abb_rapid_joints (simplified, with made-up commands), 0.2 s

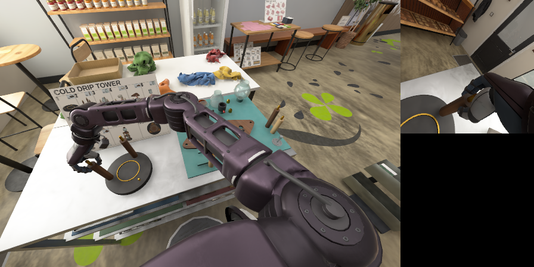R joints 83 -3 -91 64 106 -58 -41, 471 203 957, 0 -1 -100, -20 98 -1, 19, tips 12 23 104, 20 54 105, 5 54 105, -8 34 54, -17 33 49. Torso joints 680. Base. Head -28 52. Camera 119 -36 1395, 55 -29 -78, -46 -89 0
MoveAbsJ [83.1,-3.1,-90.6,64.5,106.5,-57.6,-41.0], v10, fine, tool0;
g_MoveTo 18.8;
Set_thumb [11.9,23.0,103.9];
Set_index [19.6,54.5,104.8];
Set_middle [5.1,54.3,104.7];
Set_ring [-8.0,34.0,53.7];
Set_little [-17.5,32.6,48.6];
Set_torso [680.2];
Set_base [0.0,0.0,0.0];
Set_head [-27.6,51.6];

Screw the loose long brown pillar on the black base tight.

MoveAbsJ [88.4,0.6,-99.9,78.1,91.7,-43.4,-2.7], v300, fine, tool0;
g_MoveTo 3.8;
Set_thumb [13.8,35.0,100.6];
Set_index [18.6,47.5,102.8];
Set_middle [5.1,47.2,101.6];
Set_ring [-8.0,34.0,52.0];
Set_little [-16.6,32.6,47.2];
Set_torso [684.5];
Set_base [0.0,0.1,0.0];
